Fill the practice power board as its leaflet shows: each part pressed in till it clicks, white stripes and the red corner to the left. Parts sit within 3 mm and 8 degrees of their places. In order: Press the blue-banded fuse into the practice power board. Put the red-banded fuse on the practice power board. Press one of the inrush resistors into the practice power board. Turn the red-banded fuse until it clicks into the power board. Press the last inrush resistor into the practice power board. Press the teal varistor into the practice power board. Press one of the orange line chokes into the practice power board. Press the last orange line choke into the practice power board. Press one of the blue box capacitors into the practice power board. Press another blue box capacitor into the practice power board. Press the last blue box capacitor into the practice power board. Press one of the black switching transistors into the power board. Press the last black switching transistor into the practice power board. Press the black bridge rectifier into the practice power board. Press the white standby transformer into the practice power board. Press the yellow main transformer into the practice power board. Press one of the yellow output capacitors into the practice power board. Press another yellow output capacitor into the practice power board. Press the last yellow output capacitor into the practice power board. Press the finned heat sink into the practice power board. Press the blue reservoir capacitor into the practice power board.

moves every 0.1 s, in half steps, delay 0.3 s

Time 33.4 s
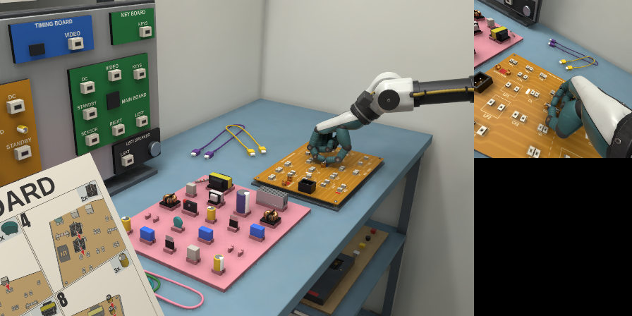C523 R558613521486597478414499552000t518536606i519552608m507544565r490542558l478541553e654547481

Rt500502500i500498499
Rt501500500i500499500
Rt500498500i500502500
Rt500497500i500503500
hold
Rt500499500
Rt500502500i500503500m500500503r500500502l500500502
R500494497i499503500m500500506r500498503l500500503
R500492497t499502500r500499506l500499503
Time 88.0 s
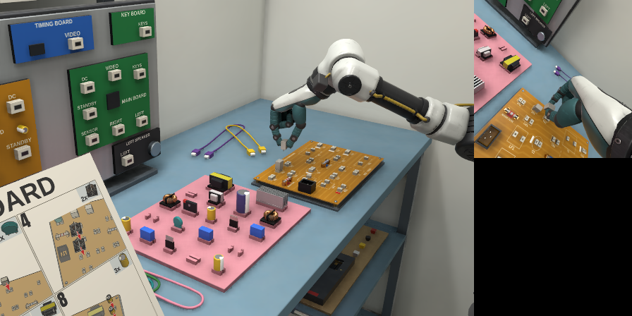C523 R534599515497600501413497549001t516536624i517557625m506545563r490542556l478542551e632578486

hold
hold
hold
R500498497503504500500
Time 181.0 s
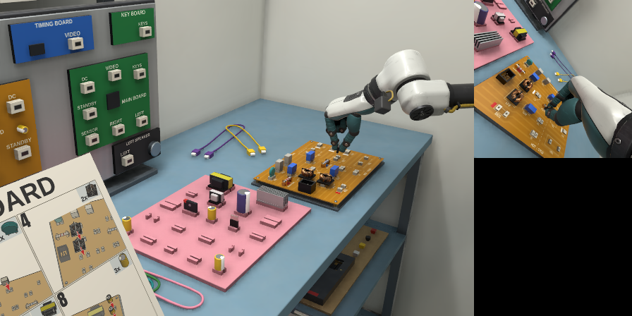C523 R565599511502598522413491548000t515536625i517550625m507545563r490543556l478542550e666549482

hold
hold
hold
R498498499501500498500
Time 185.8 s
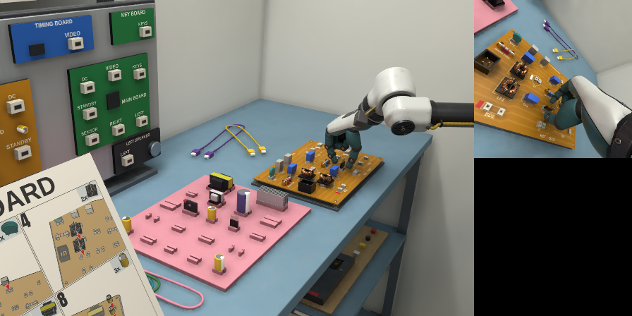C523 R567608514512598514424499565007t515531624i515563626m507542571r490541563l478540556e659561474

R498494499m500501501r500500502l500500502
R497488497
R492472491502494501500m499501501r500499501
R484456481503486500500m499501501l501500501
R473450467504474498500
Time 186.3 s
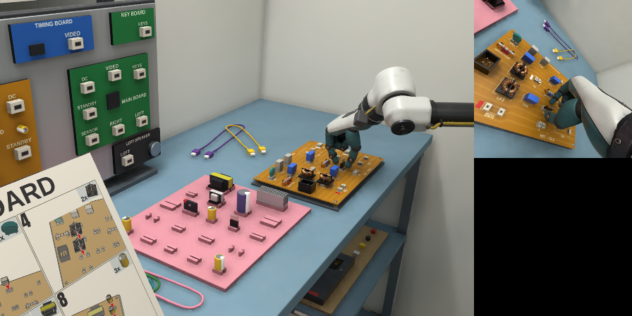C523 R566607514511598514424499565006t515531624i515563626m507543573r490541565l478539559e658561474

R459456455504466498500
R453470447504462498500
R452480446506462500500
R453488444506462500500
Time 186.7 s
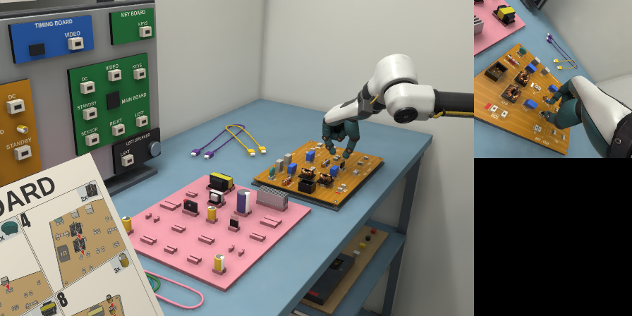C523 R561599509509598518415498552007t515531624i516563626m506543574r490540566l479539560e657560475

R453492444506462500500
R453494447504462501500
R453496447504462501500
R455496448506462502500
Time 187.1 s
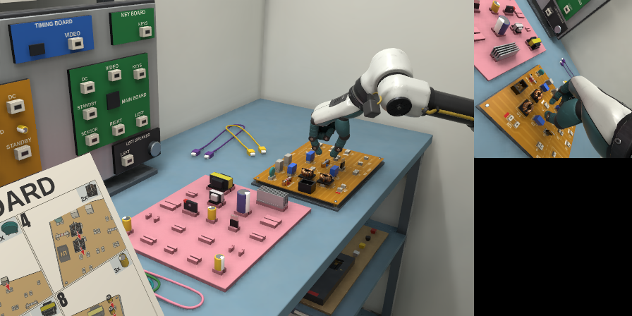C523 R550596497503597525403497525007t515531624i516563626m506543574r490540566l479539560e649568467

R454498446506462502500
R457498448504464501500
R455498448504462501500
R455498448505462504500
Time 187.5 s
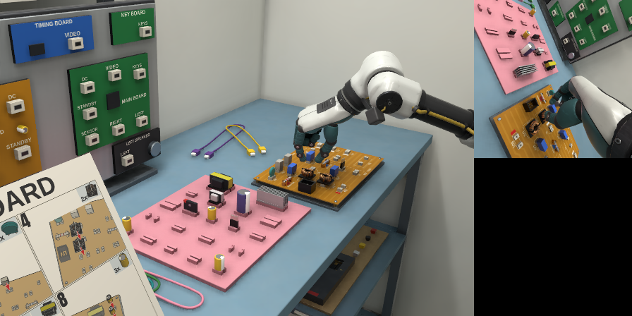C523 R542596488496596528400496501007t515531624i516563626m506543574r490540566l479539560e642573458

R456498447505462504500
R457496448505464504500
R455496448503462503500
R455498448503462503500
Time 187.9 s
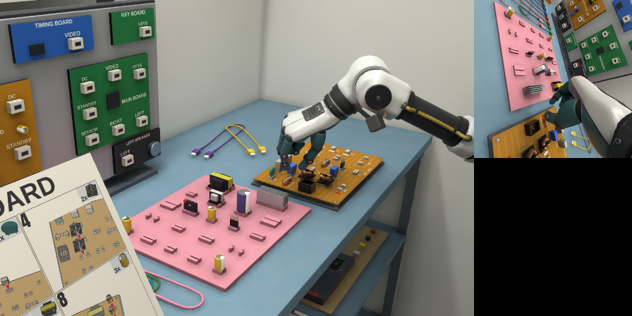C523 R532596478487595529403495475007t515531624i516563626m506543574r490540566l479539560e633576450

R456498450503462505500
R457498448503462505500
R456500450503462505500
R456504450502464504500
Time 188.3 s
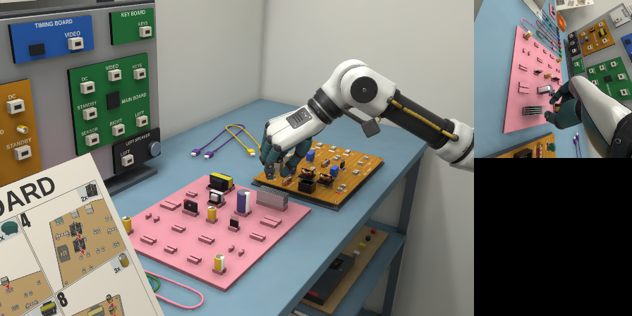C523 R523596468478594527413494450007t515531624i516563626m506543574r490540566l479539560e624577444

R455506448502462504500
R455512448502462504500
R459520452500464506500
R468530460500470506500
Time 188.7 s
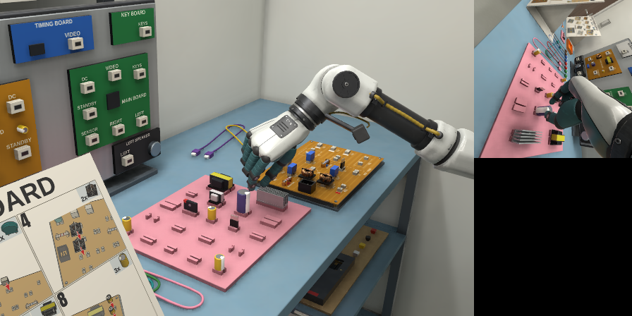C523 R513598458468592522430493429007t515531624i516563626m506543574r490540566l479539560e614576440

R478536471500478506500
R490526484500488503500
hold
hold
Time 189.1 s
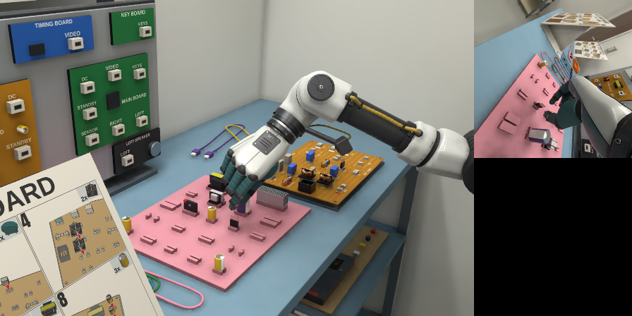C523 R506604449461591515447491416007t515531624i516563626m506543574r490540566l479539560e608574437

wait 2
R501500498
R503506500501498498500
R503516500
R503522500
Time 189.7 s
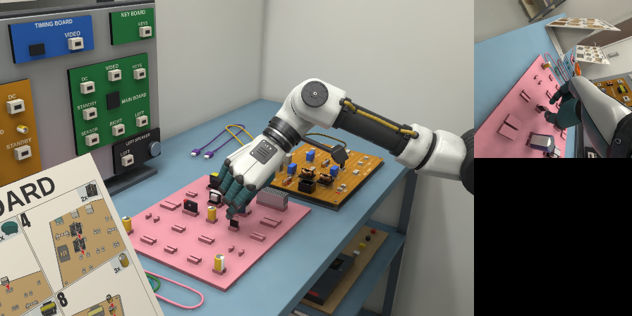C523 R505605449460591514449491415007t515531624i516563626m506543574r490540566l479539560e607573437

R501518498
R501508498
hold
hold
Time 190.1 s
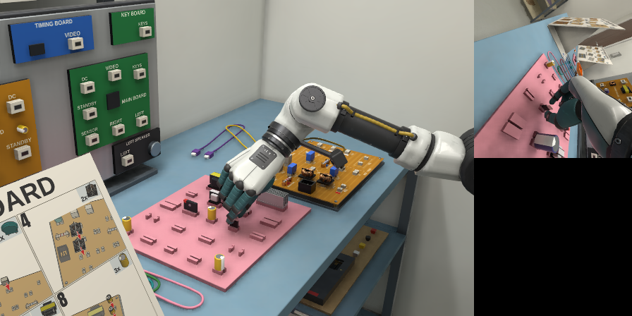C523 R506609449461591514450492414007t515531624i516563626m506543574r490540566l479539560e607573437

hold
Rt500505500i501494500
hold
Ri501493500
Rt499505500i500493500
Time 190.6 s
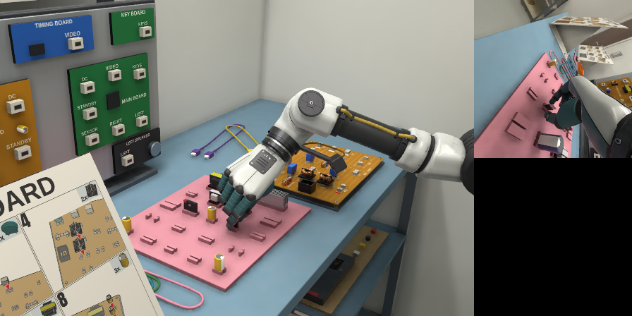C523 R505610449461591514450492414006t515532624i516562626m506543574r490540566l479539560e607574437

Ri500494500
Rt500504500i500495499
Rt501503499i501494498
Rt501508497i501491497m500500498r500501498l500500498
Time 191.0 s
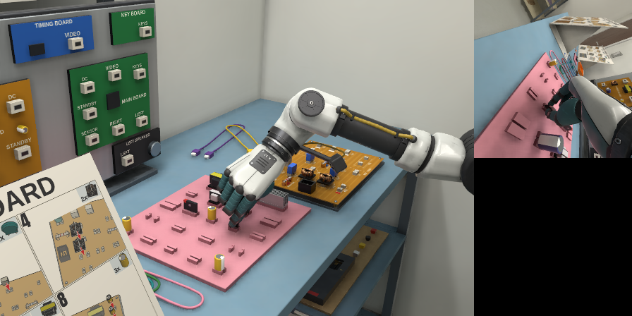C523 R505610449461591514450492414000t515537625i516555626m506544574r490540566l479539560e607574437

Rt501514494i502488495m501500497r500500497
R501498498t501516494l501500497
Rm500500497r500500497
Rt501514495m500500497r500500497l501500498
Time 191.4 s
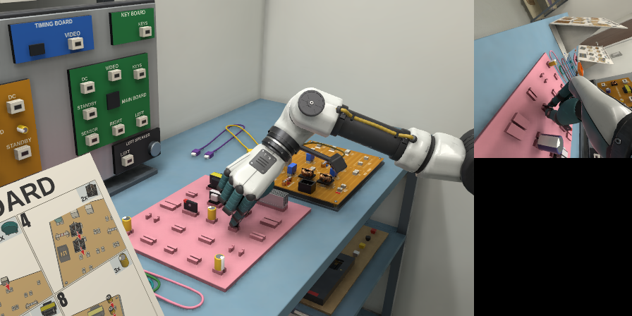C523 R505610449461591514450491414000t515536625i517552626m506544572r490540564l479540558e607573437

Rm500500497l500500498
R503494500m500500497r500500497l500500498
R503486500500502500500
R507468504500506500500m500500497r500501497l500501498
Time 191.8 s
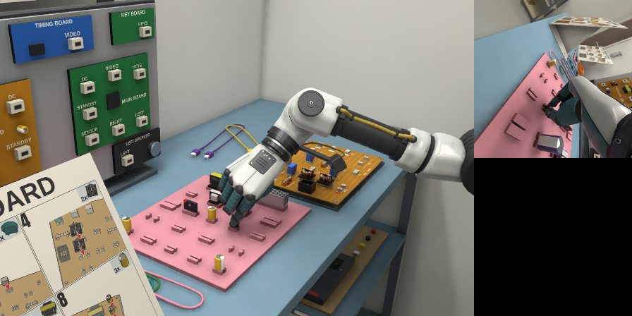C523 R505610449461591514450491414000t515537624i517551625m506544568r490540561l479540555e607573437

R515452510500512500500
R530446523502522501500i502491496m500500497l500501498
R548450536500532500500t503515495m500501498r499501498l500501498
R557462544500536500500
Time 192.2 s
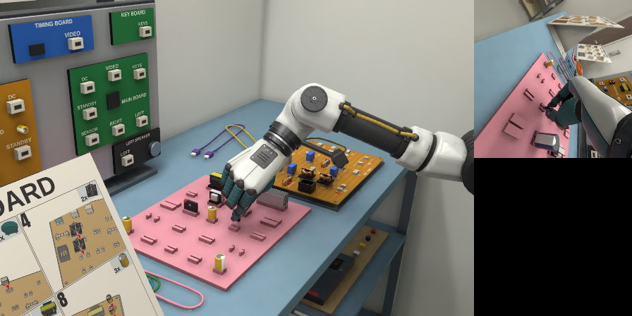C523 R507604451462591516445491417000t514536624i517550625m506544565r491541558l479541553e609574437

R559474548500538500500
R556486548500538500500i501492496m500501499r500502499
R558490549500540500500
R555494547500538500500
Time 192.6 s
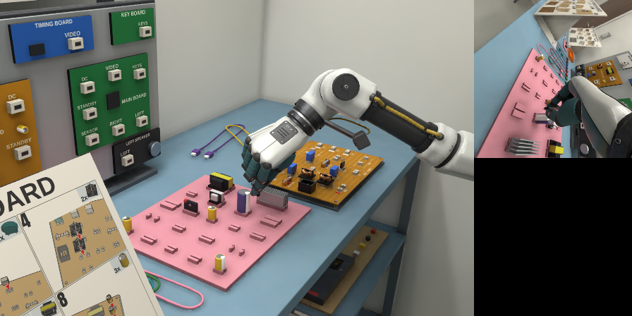C523 R517598459466591524428491431000t514536624i518550625m506545563r490541556l478541551e620577441

R558496546501538498500
R556498548503538500500
R556498548503538500500
R556498548500538500500t505515495
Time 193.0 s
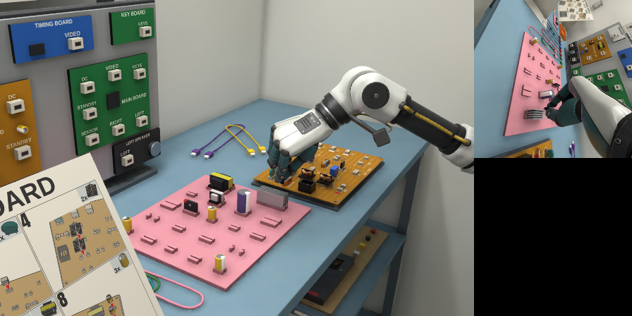C523 R531597471475591533411491456000t514536624i518550625m506545563r490543556l478541551e633578445

R556496548500538500500
R556498548501538498500
R556498548501538498500
R555498549500540500500
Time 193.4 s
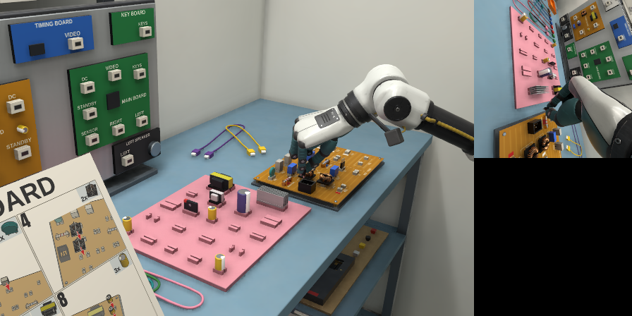C523 R541597480483591538403491478000t515536624i518550625m506545563r490543556l478541551e646576450

R555498549502538501500
R554500548501538498500
R556502548501538498500
R555504549501540498500
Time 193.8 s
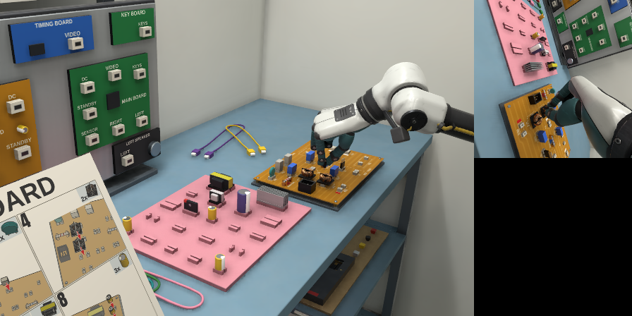C523 R555597492495591541401491508000t515536625i518550625m506545563r490543556l478541551e656572458

R555508549501538498500
R554514548500538500500
R552524547500536500500
R538532535501528498500t505516495i501493497
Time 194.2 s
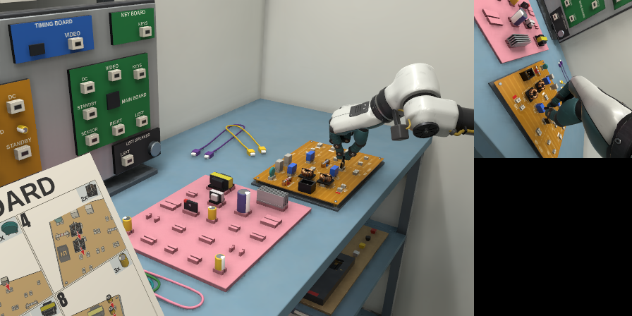C523 R565598501505591541405491531000t515536625i518550625m506545563r490543556l478541551e664565466

R523536522501520498500
R509524508
hold
R500498497
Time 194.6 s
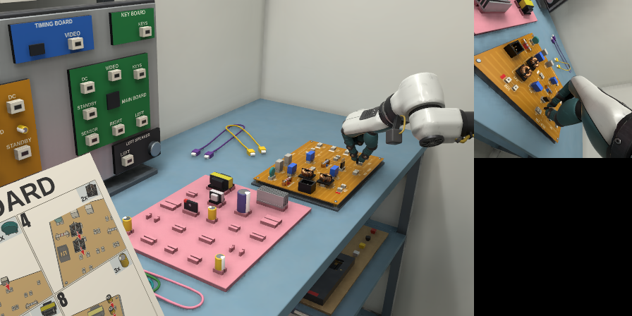C523 R574604509514591539414491550000t515536625i518550625m506545563r490543556l478541551e668562467

R500498497
hold
hold
hold
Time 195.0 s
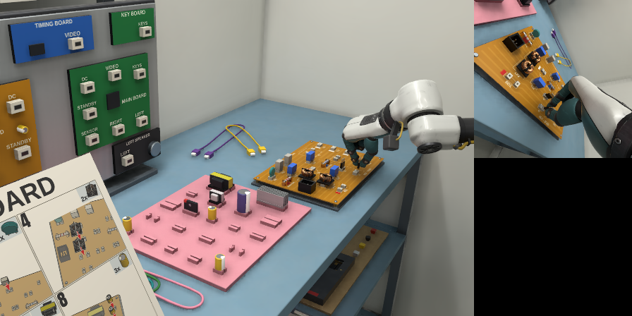C523 R574606509514591539415491551000t515536625i518550625m506545563r490543556l478541551e668563467

R496498499
hold
R496498499
hold
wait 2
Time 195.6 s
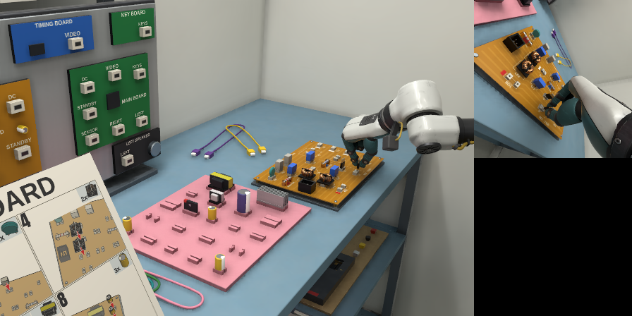C523 R574606509514591539415491551000t515536625i518550625m506545563r490543556l478541551e667563466

R498496499500508500500
R496496499500516500500
R494498500498520499500
R494498500498520499500
R494498500498520499500
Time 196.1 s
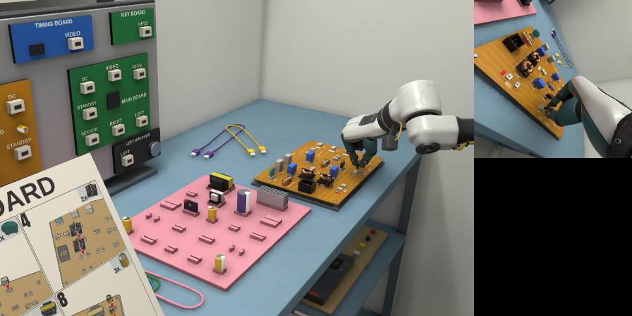C523 R574606509515591538416491554000t515536625i518550625m506545563r490543556l478541551e665565464

R494496500500520500500
R497496500500512500500
hold
hold
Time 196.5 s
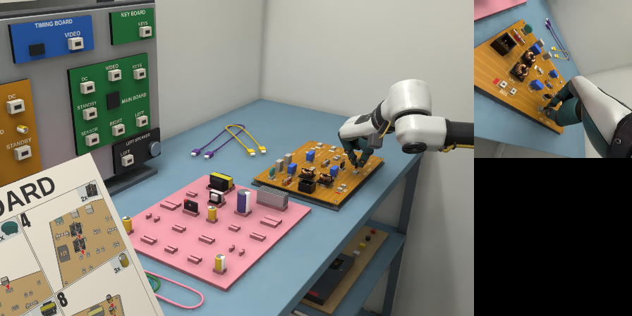C523 R573606509521592534425493565000t515536625i518550625m506545563r490543556l478541551e659570460

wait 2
R498500499
hold
R500502500
hold
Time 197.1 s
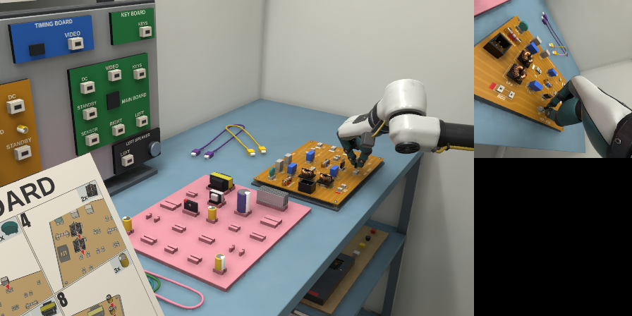C523 R573606510522592534427493568000t515536625i518550625m506545563r490543556l478541551e658570460

R500502497
R500502497
R498502499
R498504499
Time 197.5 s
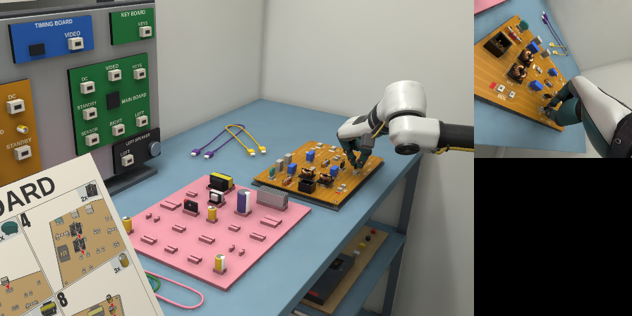C523 R573606510522592534427493568000t515536625i518550625m506545563r490543556l478541551e658570460

hold
hold
hold
R498500499500502503500
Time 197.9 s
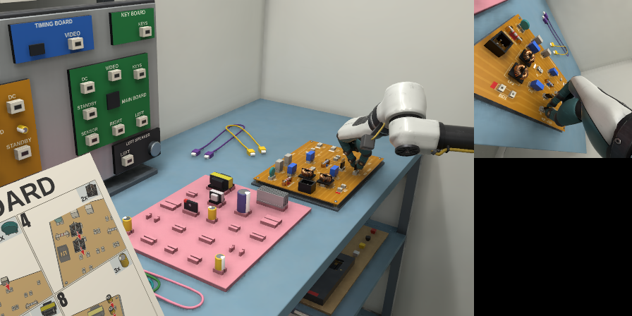C523 R573607510522592534427492568000t515536625i518550625m506545563r490543556l478541551e658571459

R500500497502502504500
R500504497
R500508497
R500512497
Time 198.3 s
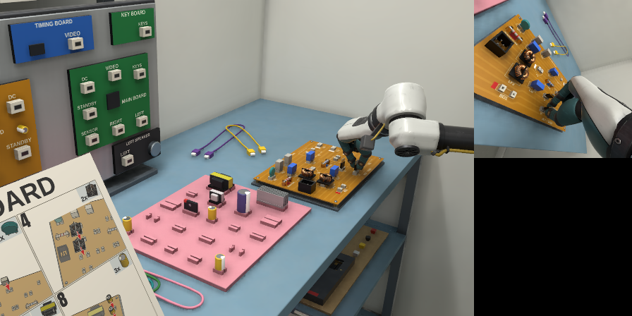C523 R573607510521592534428491568000t515536625i518550625m506545563r490543556l478541551e659571459

R498514499
R498512499
R500512500
hold
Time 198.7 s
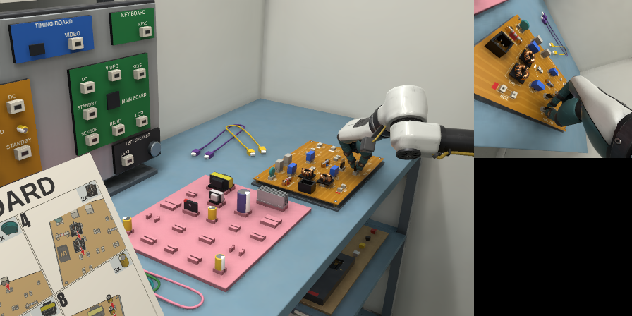C523 R573608509520592535428490568000t515536624i518550625m506545563r490543556l478541551e659571458

hold
R498504499
R498498499
R498496499
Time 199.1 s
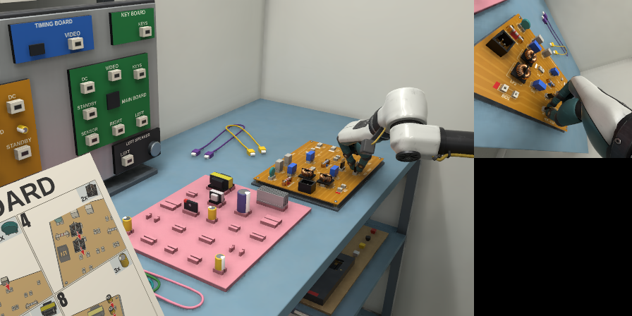C523 R573609509520592535428490568000t514536624i518550625m506545563r490543556l478541551e659571458

R498494499
hold
hold
Rt504512496i500494498
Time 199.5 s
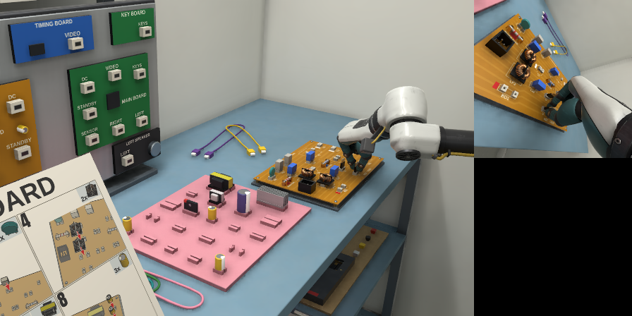C523 R573608510521592534428491569000t515536625i518550625m506545563r490543556l478541551e659571458

Rt501504499i500498500
Rt500499500i500501500
Rt500497500i500503501
Rt501495500i500504501
Rt500492499i498512500m500499505r500498504l500499501
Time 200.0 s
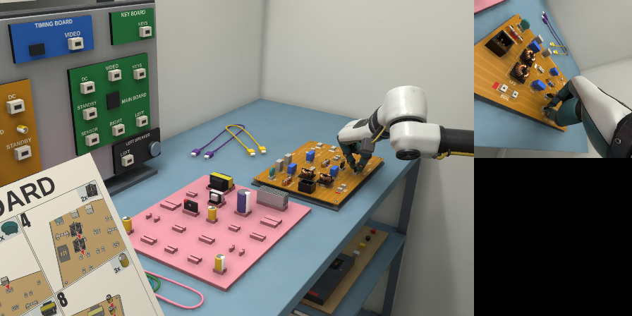C523 R573608509521592534428491569000t515535625i517552626m506545563r490543556l478541551e659571458

Rt500494499i498510500m500498507r500499504l500498505
Rt499500500i499507500m500499508r500498507l500499504
Rt500505500i499501499m500498504l500499503
Rm500499504r500500504l501500502
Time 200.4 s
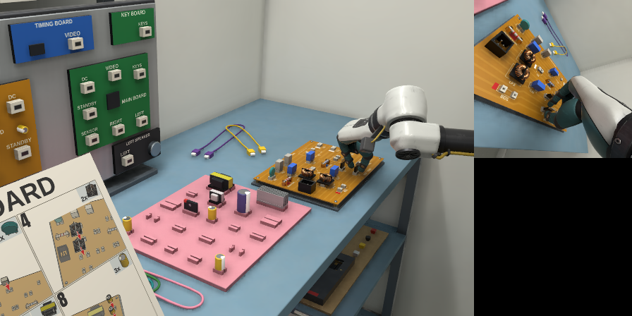C523 R573608509520592534428491569010t515527624i516562626m506544568r490542559l478540554e659571458

Rm500500502r500500502
R500496497m500500502r500500502l501500502
R500490497m500501502l500500502
R500474497r500500502
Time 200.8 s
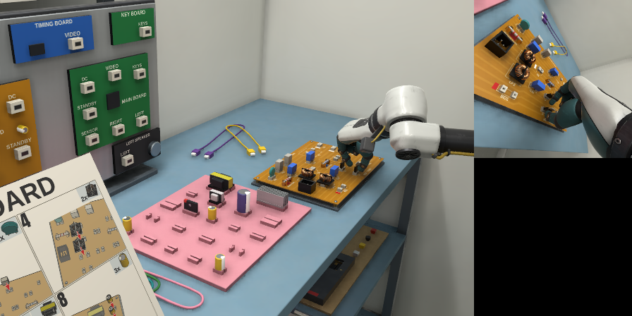C523 R573608509521592534428491569004t515533624i515561625m506543572r490541564l479540556e659571458

R491458495499500502500l500500502
R464456480495498503500
R433462464493496505500
R412476452490494505500r500499500
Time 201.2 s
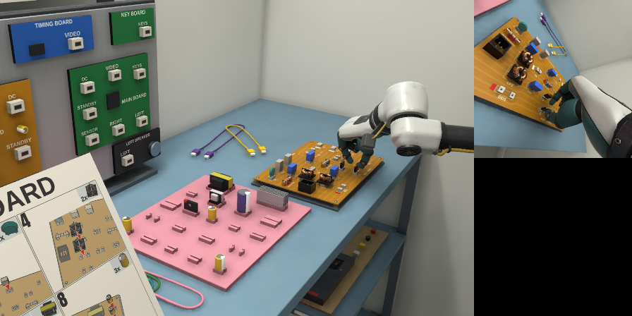C523 R572603509520592534428490568004t515533624i515561625m506544574r490541566l479539559e659570460

R404484450490494505500
R402490448489494507500
R404494450489494507500
R404498450489492507500
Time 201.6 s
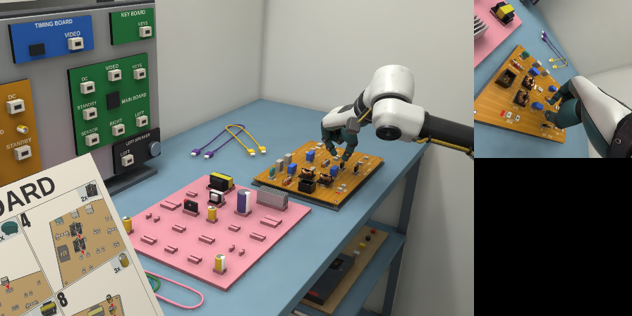C523 R557599501516594529426492567004t515533624i515561625m506544574r490540566l479539559e641577450

R405498448488492505500
R406496449488494505500
R405494448489494507500
R403496447489494507500
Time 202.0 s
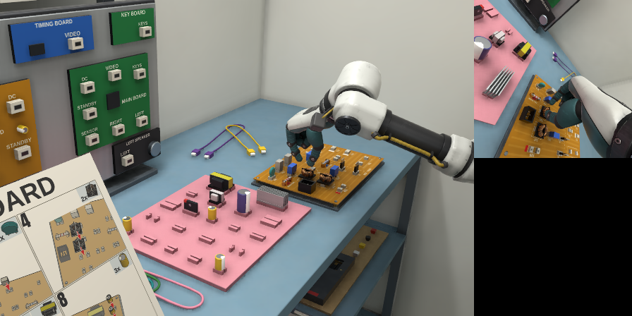C523 R537599491511597522423494563004t515533624i515561625m506544574r490540566l479539559e621578439

R406498449489494507500
R405496448489494507500
R405496448489494507500
R406498449488494505500
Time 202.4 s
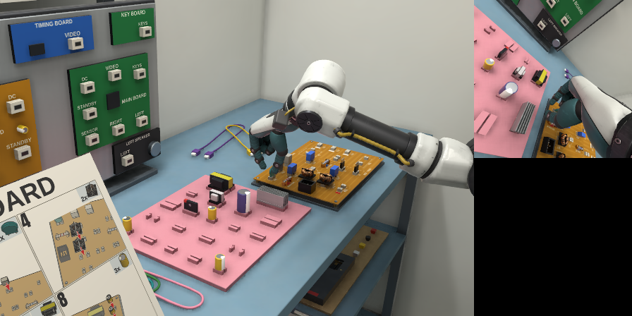C523 R514599479506599513420497560004t515533624i515561625m506544574r490540566l479539559e605573431

R406500449488494505500
R411504451489494507500
R420510455489494507500
R442520466
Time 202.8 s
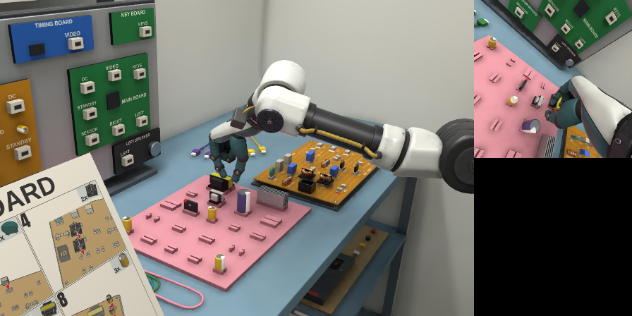C523 R497599470503600506418499557004t515533624i515561625m506544574r490540566l479539559e590564427

R466526479495498503500
R486520488497498503500
hold
hold
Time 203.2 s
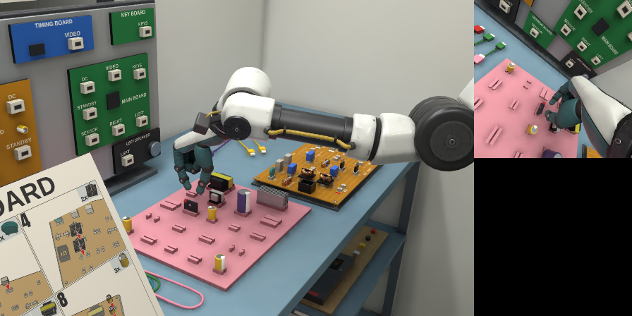C523 R484603463501600501416500555004t515533624i515561625m506544574r490540566l479539559e581556426

hold
hold
hold
hold
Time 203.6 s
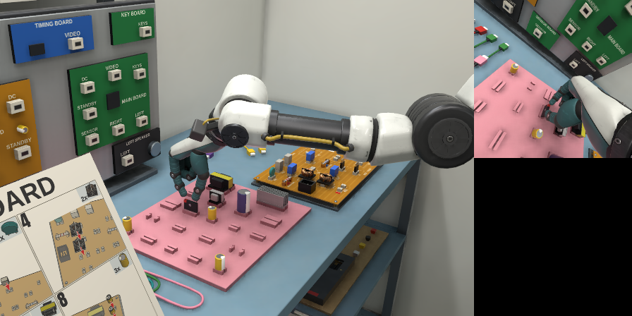C523 R483604463500600500416500555004t515533624i515561625m506544574r490540566l479539559e581556426

hold
R504496498
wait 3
R501498498t500487500i500512500
R503500500t500486500i500514500
R504502501498500499500
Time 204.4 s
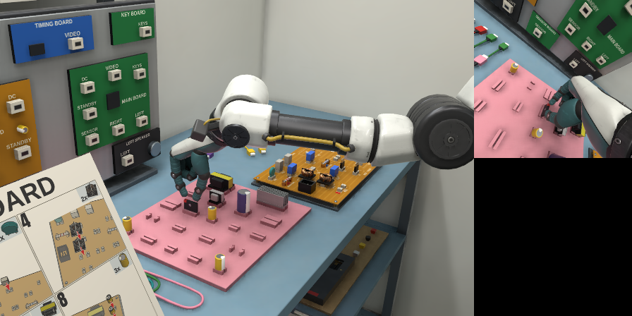C523 R484604463500600500416500555005t515533624i515561625m506544574r490540566l479539559e581557426

R506504500
R503508500
R503514497
R501516498
